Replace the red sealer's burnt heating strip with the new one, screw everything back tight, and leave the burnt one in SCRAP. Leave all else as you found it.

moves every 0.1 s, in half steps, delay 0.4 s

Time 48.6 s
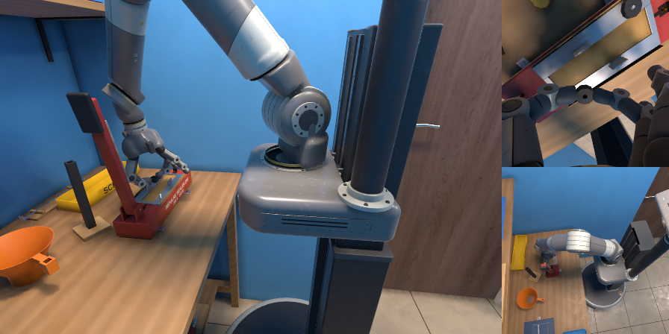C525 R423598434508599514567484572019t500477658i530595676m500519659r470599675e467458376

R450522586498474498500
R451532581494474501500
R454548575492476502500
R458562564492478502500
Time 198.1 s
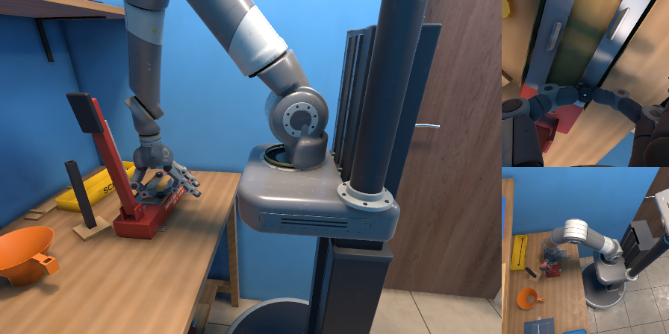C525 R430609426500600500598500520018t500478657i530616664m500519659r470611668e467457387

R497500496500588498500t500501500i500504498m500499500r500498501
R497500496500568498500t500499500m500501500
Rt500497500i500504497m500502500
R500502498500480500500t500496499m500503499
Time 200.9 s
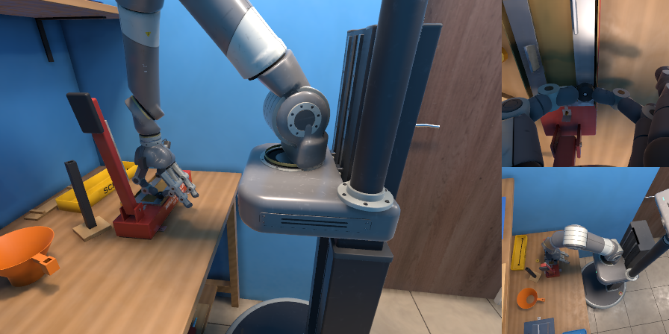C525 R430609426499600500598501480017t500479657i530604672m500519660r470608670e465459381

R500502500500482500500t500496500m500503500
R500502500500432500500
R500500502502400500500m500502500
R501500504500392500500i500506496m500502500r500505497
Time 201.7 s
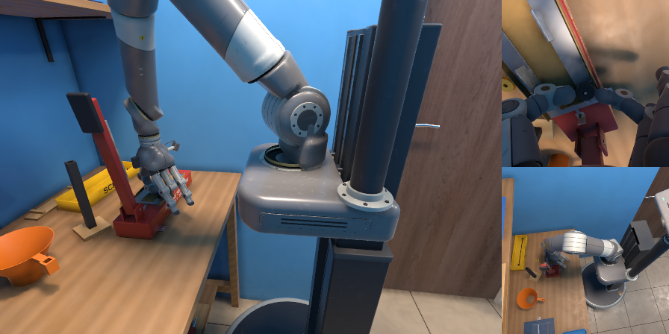C525 R429609425500600500588500453026t500474657i530605672m500523660r470608670e464460378

R498500502500416500500t500505500
Rt500501498i500503497m500495497
R504500499498512500500t500508494i500496504m500483491r500502498
R504500499498556500500t500515491i500493506m500473485r500497502e496502491
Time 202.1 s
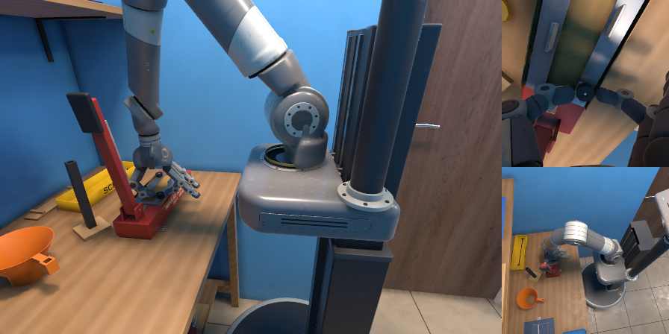C525 R430609426500600500594500534026t500474658i530616664m500524660r470613667e467457388

R502500498500582500500t500516491i500492506m500474485r500494505
R502500498500588500500i500492506m500476487r500494505
R499500496500586500500t500514493i500492506m500478488r500496503
R499502496500586500500t500512494i500492505m500480490r500496503
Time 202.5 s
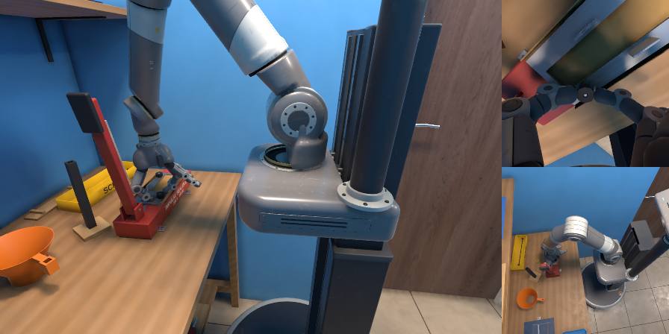C525 R429609426500600500576500565021t500477658i530624657m500521659r470620661e469456391

R499502496500586500500t500510495i500492505m500483491
R499502496500588498500t500509495i500492505m500485492r500497502
R497502496500588498500t500505497i500498502m500491496r500499500e484518462
R497502496500586500500t500501500i500503498m500499500r500501499
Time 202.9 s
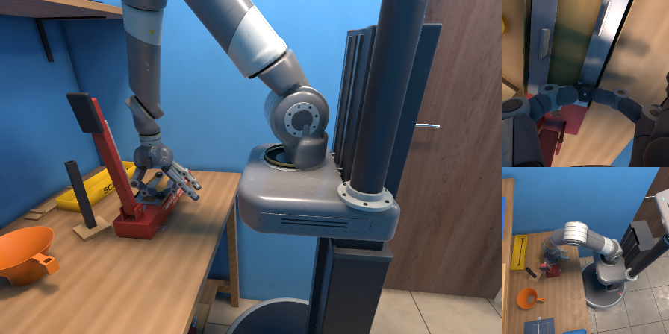C525 R430609426500600499600500503017t500478657i530614666m500519659r470612668e466458385

R497502496500568500500t500499500i500505497m500501500r500503498
Rt500497500m500502500r500501499
R498502498500480500500t500496500m500503500r500501500
R500500500500430500500
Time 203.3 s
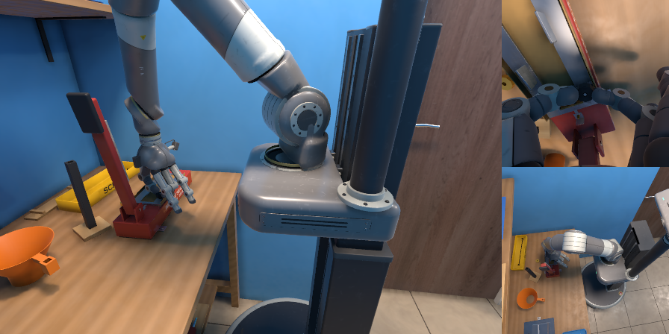C525 R430609426500600499580499440017t500479657i530605671m500519659r470608670e463461377

R500500502500402500500t500497500m500502500
R500500502500394500500i500505497r500505497
R500500502500392502500i500509493m500501500r500509493
R500498502500390502500
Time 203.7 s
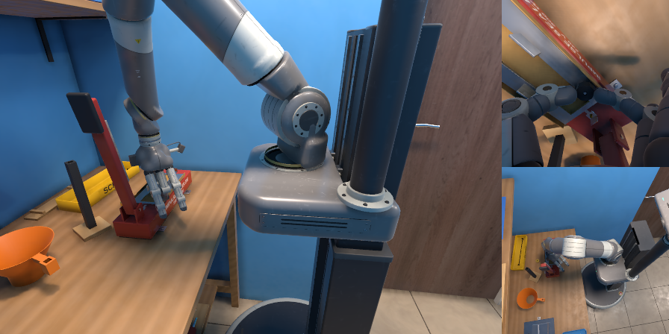C525 R429609425500600499565499424023t500476657i530610668m500522660r470609669e462463374

R500498502500392500500t500506501i500509492m500495501r500510491
R498500500500394500500m500495500r500509492
R498500500500416500500m500495500
Rt500501499m500495498
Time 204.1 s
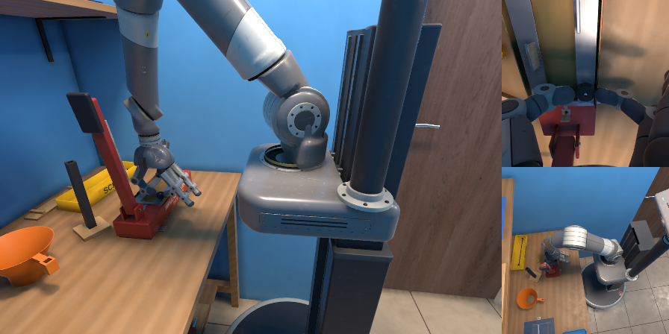C525 R430609426500600500600500493027t500473657i530616665m500524660r470614666e466459383

R502500500500514500500t500508495i500501499m500485492r500502499e501500504
R502500500500556500500t500513492i500497503m500478487r500497503
R502500498500580500500i500493506r500493506
R500500498500586500500t500513493i500492506m500479488r500492506
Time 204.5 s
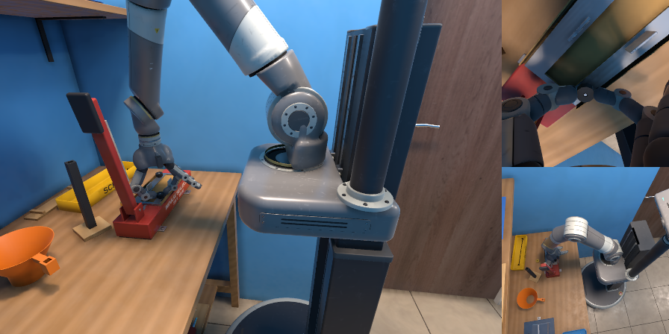C525 R429609426500600500577500564021t500477658i530620661m500521661r470620661e469456391

R500500498500586500500t500511494i500493505m500481490r500492506
R499500496500588500500t500510495i500494504m500483491r500494504
R499500496500586500500t500509496i500494504m500485493r500498501
R499500496500586500500t500508497i500494504m500486494
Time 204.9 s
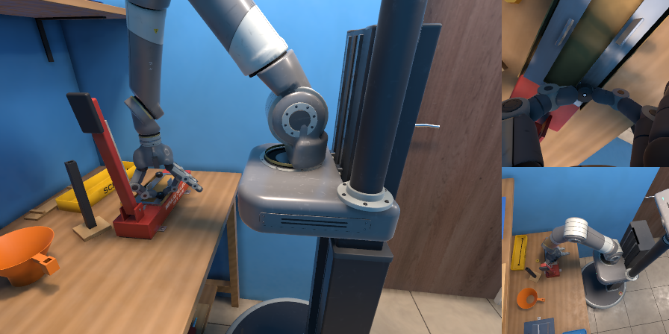C525 R430609426500600500593500536017t500478657i530617664m500519659r470618663e468457389

R497500496500586500500t500504498i500498501m500492497r500502499
R497500496500586500500t500501500i500503498m500499500
R497500496500568500500t500499500m500501500e490514469
Rt500497499m500502499
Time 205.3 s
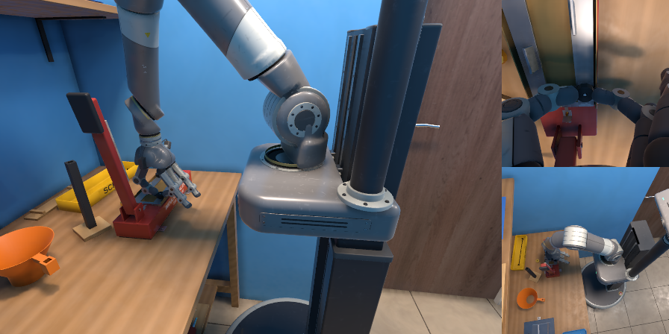C525 R430609426500600500595500470017t500478657i530609669m500519660r470606672e465459381

R498502498500482500500t500496499m500503499
R500502500500432500500
R500500502500400500500t500497500m500502500
R501498504500392500500t500499500i500507495m500502500r500509494
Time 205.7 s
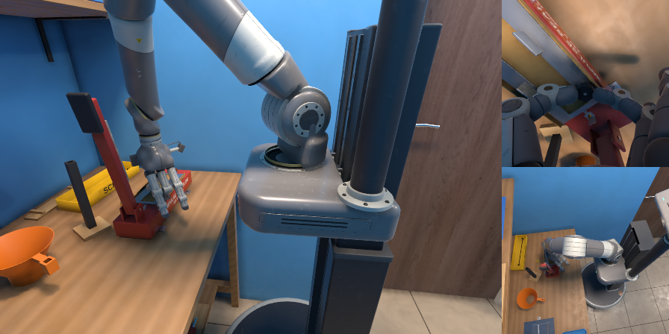C525 R430609425499600500561500421020t500477658i530609669m500520661r470606672e462463373

R500498502500392500500t500499501i500511492r500507495
R500500500500392500500t500500501r500507495
R500500502500392500500t500506501i500509492m500495500r500514488
R500500502500392500500t500506500m500495500e520486549
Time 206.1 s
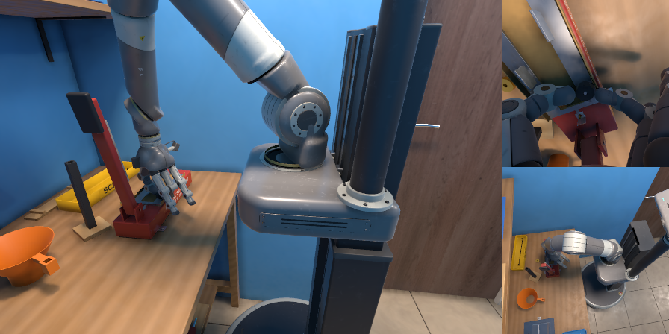C525 R429609425500600500588500453026t500474657i530610669m500523660r470607671e464461378

R498498502500414500500t500505500
R500498502500458500500t500501499m500496498r500507494
Rt500508495i500501499m500485492r500503497
Rt500515491i500497502m500476485r500498501
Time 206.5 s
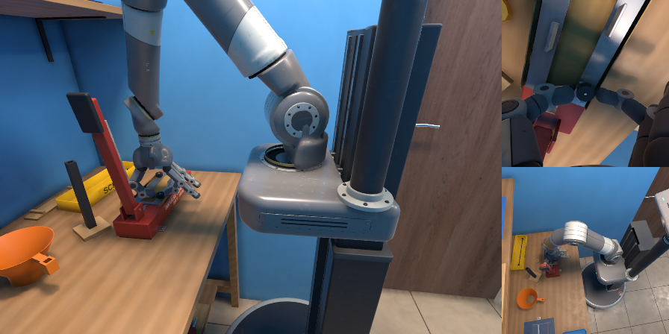C525 R430609426500600500594500534027t500474658i530619662m500524660r470613666e467457388

Rt500515491i500494505m500476485r500494505
R500500498500518500500t500515493i500493505m500478488r500494505
R500500498500552500500t500513494i500495503m500480490r500496503
R502500498500580500500t500512495i500496503m500482491r500496502
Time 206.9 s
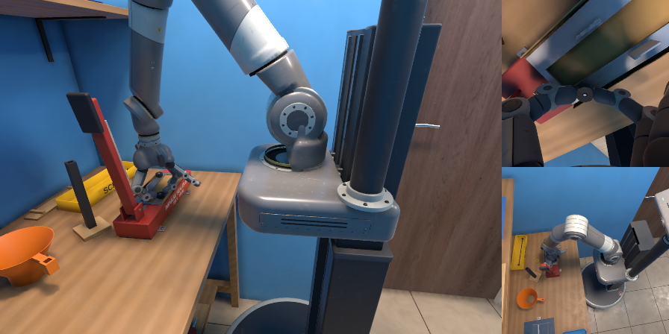C525 R429609426500600500573500568019t500477658i530620661m500519659r470620661e469456393

R502502498500588500500t500510495i500494504m500484492r500497502
R502502498500588500500t500508496i500493504m500486493r500498501
R499502496500588500500t500507496i500497501m500488494r500495503
R499502496500588500500t500506497i500498501m500489495
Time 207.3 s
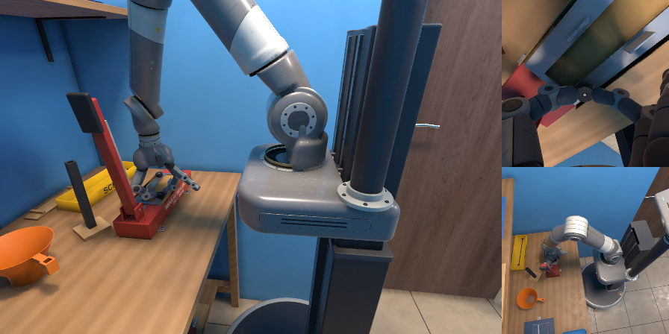C525 R429609426500600500585500553017t500479657i530611668m500519659r470612668e469456391

R499502496500588500500t500505497i500496502m500490495r500495503
R499502496500588500500t500503499i500497502m500494498r500499500
R497502496500588500500t500501500i500499500m500499500r500503498e484518460
R497502496500570500500t500499500i500502499m500501500
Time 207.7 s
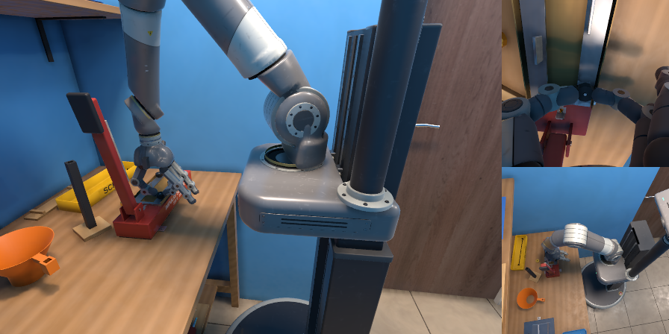C525 R430609426500600500599500488017t500479657i530604672m500519659r470608670e466459383

Rt500497500m500502500
R498502498500480498500t500496500m500503500
R500502500500430500500m500503500
R500500502500400500500t500497500
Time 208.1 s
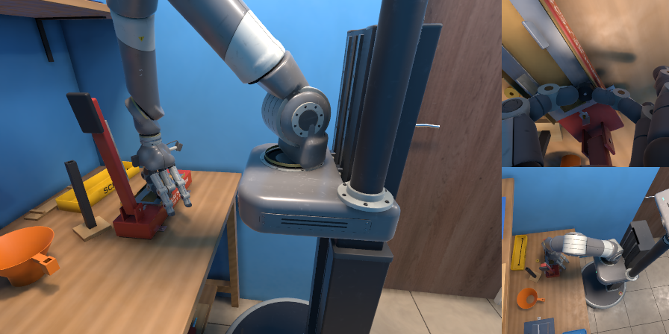C525 R430609426499600500575500434018t500478657i530602673m500519660r470603673e462462374

R502498502500392500500i500508495r500507496
R500498502500392500500i500513491m500501500r500512492
R500500502500392500500i500513491r500513491
R498500502500392502500t500506501i500515488m500495500r500512490e520486549
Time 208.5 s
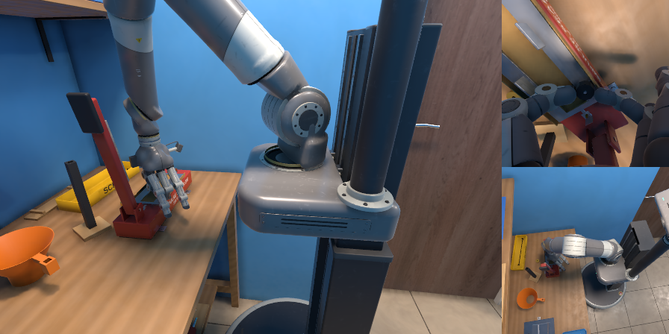C525 R429609425500600500577500436024t500475657i530604672m500523660r470607670e463462376

R500500502500394502500t500505501
R500498502500416500500t500505500m500495500
Rt500501499i500502498m500497499r500503497
R500500500500512500500t500507495i500495504m500487493r500499500
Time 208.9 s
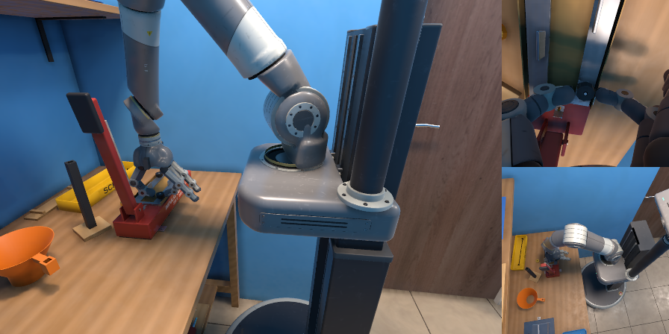C525 R430609426500600500599500514027t500473657i530615665m500524660r470617664e466458385

R502500498500556500500t500513492i500493506m500479487r500495504
R502500498500580500500t500513492i500492506m500479487r500493506
R500500498500588500500t500513494i500492506m500480489r500494505
R500500498500588500500t500512495i500492506m500481490r500495504e488508470
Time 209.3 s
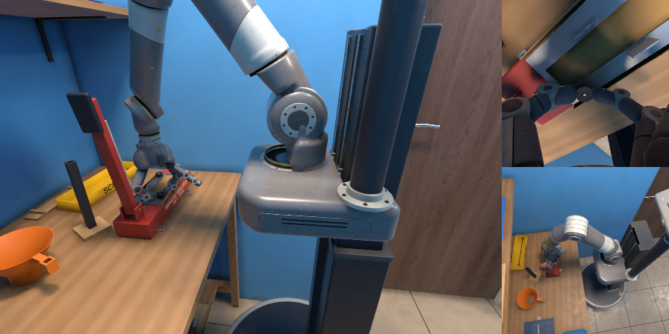C525 R429609426500600500575500567020t500477658i530624657m500520660r470622659e469456392

R499500496500586500500t500510495i500492505m500483491r500495503
R499500496500586500500t500509496i500492505m500484492
R499502496500588500500t500507496i500492505m500486493r500498501
R499502496500588500500t500504498i500498502m500492496
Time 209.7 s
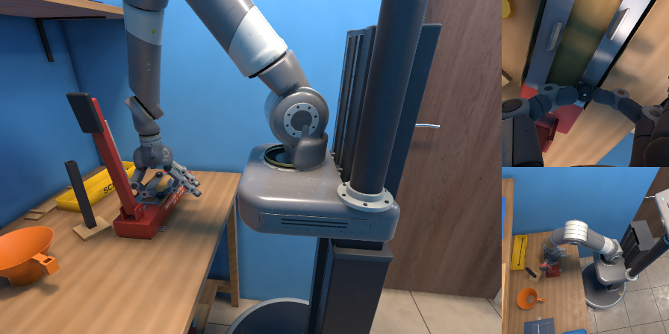C525 R430609426500600500598500520017t500478657i530616664m500519659r470614666e467458386

R497502496500586498500t500501500i500504498m500499500r500501500
R497500496500568500500t500499500m500501500
R497500496500530500500t500497500i500504497m500502500
R500502498500486500500t500496500m500503500
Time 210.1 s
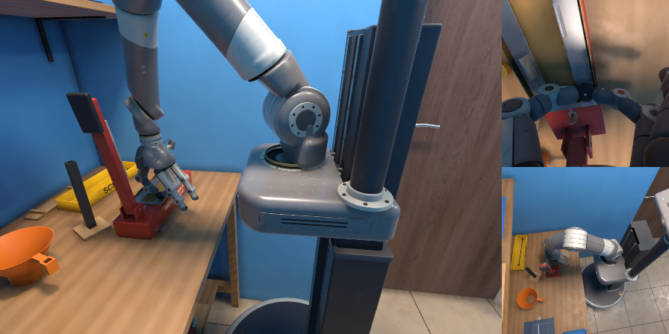C525 R430609426499600500589500455017t500479657i530607670m500519660r470608670e464460379

R500502500500444500500t500496500m500503500
R500500502500418500500m500503500
R500500502500412500500i500503498r500504497e515480546
R500500502500412500500i500508494r500507495
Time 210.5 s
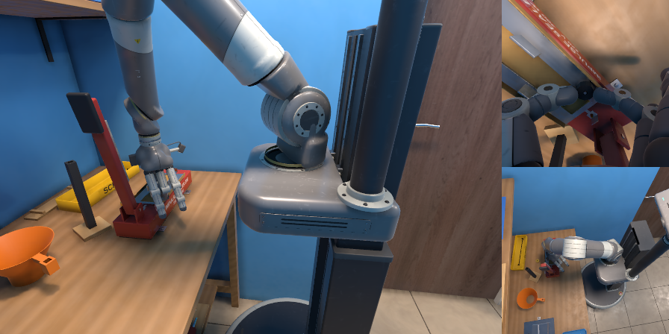C525 R429609425500600500559500419020t500477657i530610668m500521660r470610669e462463372

R500498502500414500500i500511492r500507494
R500498500500414500500t500506501i500511491m500495500r500513489
R500500502500412500500t500505501
R500500502500430500500m500495500
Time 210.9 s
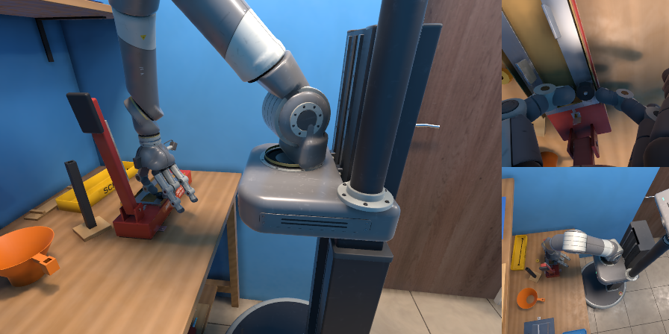C525 R430609425500600500592500461027t500474657i530611667m500524660r470610669e464460379

Rt500501499m500497498r500506495
R500500498500516500500t500507495i500497503m500486492r500501499
R500502498500558500500t500513492i500494505m500477486r500496503
R500500498500582500500t500514492i500492506m500476486r500491507
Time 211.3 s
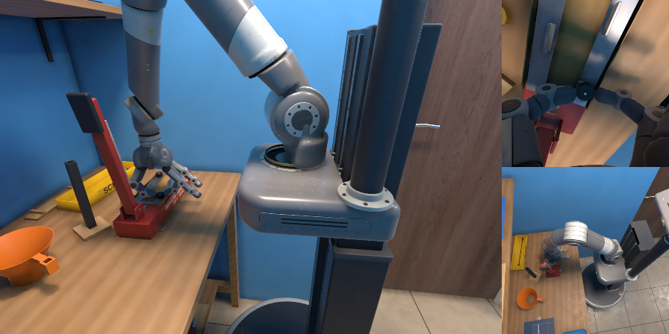C525 R430609426500600500596500528022t500476658i530623658m500522660r470619662e467457387

R500500498500590500500t500514493i500492506m500477488
R500500498500590500500t500513493i500492506m500478489r500492506e487512468
R500502498500588500500t500512494i500492505m500480490r500492505
R498502498500588500500t500507497i500497502m500488495r500497502
